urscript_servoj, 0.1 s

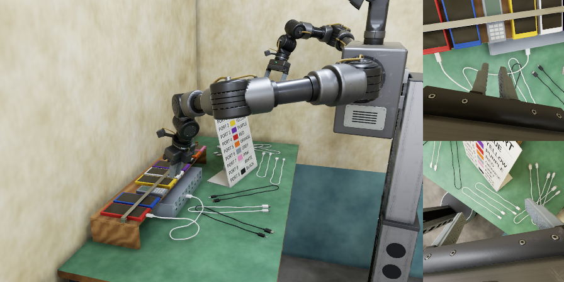R joints 124 68 -109 112 -74 20 83, 485 -395 424, 21 31 -93, 82 -57 0, 110. L joints 86 43 -101 84 -56 -7 115, 641 325 212, 32 -15 -94, -25 -96 7, 20. Torso joints 920. Base. Camera 49 1326 732, 39 -86 -33, -91 -41 0
servoj([2.1579, 1.1839, -1.9083, 1.9596, -1.2936, 0.3474, 1.4571]) # right
rq_move(0) # right
servoj([1.4985, 0.7557, -1.7637, 1.4600, -0.9774, -0.1179, 2.0056]) # left
rq_move(209) # left
set_torso([0.920])
set_base([0.000, 0.000, 0.0000])

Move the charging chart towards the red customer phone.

servoj([2.1602, 1.1829, -1.9079, 1.9562, -1.2964, 0.3505, 1.4551]) # right
servoj([1.5411, 0.6927, -1.7673, 1.5065, -0.9849, -0.0495, 1.9514]) # left
set_torso([0.919])
set_base([0.000, 0.000, 0.0002])
